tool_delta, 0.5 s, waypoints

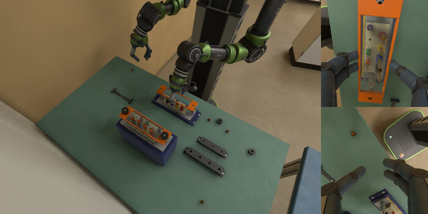R -114 636 716, 0 100 0, 90 0 43, 30, tips 0 -24 146, 12 23 147, -12 23 147. L 67 661 468, 2 100 3, -57 3 -82, 49, tips 0 32 145, 12 -33 147, -12 -33 146. Base. Camera 763, -1 85 53, 100 2 0

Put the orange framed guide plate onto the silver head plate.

R500500500500500500501t500499500i500500500m500501500 L500501511500498501485t500485496i500514497m500514497 B500500500
